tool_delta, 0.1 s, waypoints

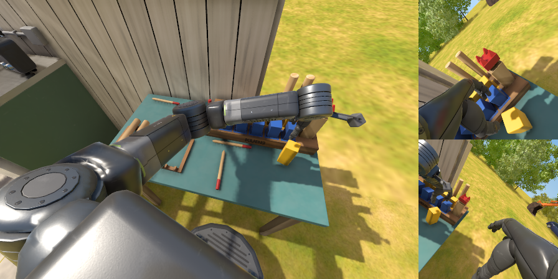R 485 269 95, 4 98 17, 27 -17 95, 96, tips 15 -12 123, 23 106 124, 6 106 125, -10 40 67, -21 39 60. L 291 441 365, 0 100 1, -48 0 -88, 58, tips 14 -10 125, 24 -83 125, 7 -83 126, -10 -40 63, -21 -39 58. Base. Head 31 50. Camera 601, -3 80 59, 100 4 0

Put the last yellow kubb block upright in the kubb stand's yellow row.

R500500500500500500500t500500500i499500500m499500500r500500500l500500500 L514518502499500498500t500500500i500501500m500501500r500499502l500500502 B500500500 E498499
